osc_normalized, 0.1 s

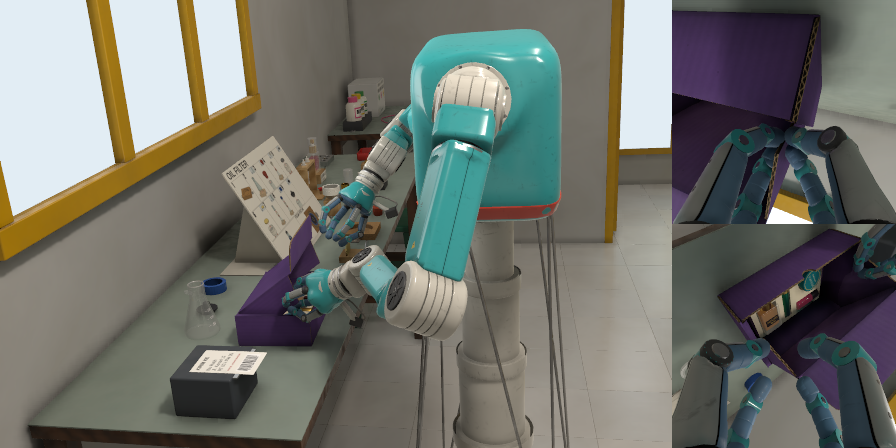R 333 -62 152, 53 48 -69, 68 24 69, 36, tips 0 -25 123, 25 0 123, 0 25 123, -24 0 123. L 378 156 89, 83 -33 -46, -19 61 -77, 5, tips 0 10 123, 8 0 123, 0 -8 123, -10 0 123. Base. Camera -6 1446 685, 20 -93 -31, -98 -19 -8

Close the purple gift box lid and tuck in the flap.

[-0.015, 0.064, 0.061, 0.118, 0.125, -0.117, 0.42, 0.000, 0.000, 0.000, 0.000, 0.000, 0.000, 0.000, 0.000, 0.000, 0.000, 0.000, 0.000, 0.000, 0.000, 0.000, 0.000, 0.000, 0.000, 1.00, 0.000, 0.000, 0.000, 0.000, 0.000, 0.000, 0.000, 0.000, 0.000, 0.000, 0.000, 0.000, 0.000, 0.000, 0.000]
